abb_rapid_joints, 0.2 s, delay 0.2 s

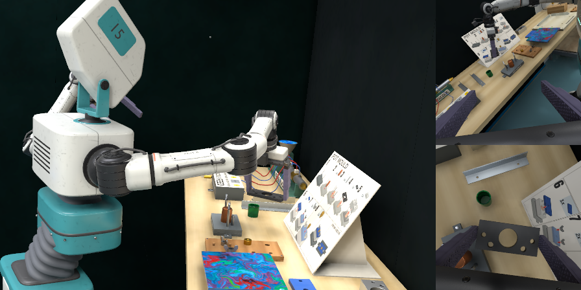R joints 100 22 -85 65 -89 85 14, 632 -112 1028, 25 15 -96, 50 -87 0, 120. L joints -4 68 62 112 -48 100 -40, 314 341 1199, 42 -77 -48, -91 -35 -22, 128. Torso joints 341. Base. Camera -412 -1364 1493, 54 82 -19, 84 -54 8
T_ROB_R: MoveAbsJ [99.6,22.0,-85.3,65.0,-89.5,84.7,13.6], vmax, fine, tool0;
T_ROB_R: g_MoveTo 119.5;
T_ROB_L: MoveAbsJ [-3.8,67.9,61.5,112.3,-47.8,99.7,-39.7], vmax, fine, tool0;
T_ROB_L: g_MoveTo 128.0;
Set_torso [340.8];
Set_base [0.0,0.0,0.0];

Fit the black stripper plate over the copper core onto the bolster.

T_ROB_R: MoveAbsJ [99.1,23.3,-82.6,66.5,-85.6,86.4,-3.7], vmax, fine, tool0;
T_ROB_R: g_MoveTo 109.5;
T_ROB_L: MoveAbsJ [-3.8,67.8,61.6,112.4,-47.8,99.8,-39.6], vmax, fine, tool0;
Set_base [0.1,-0.1,0.0];
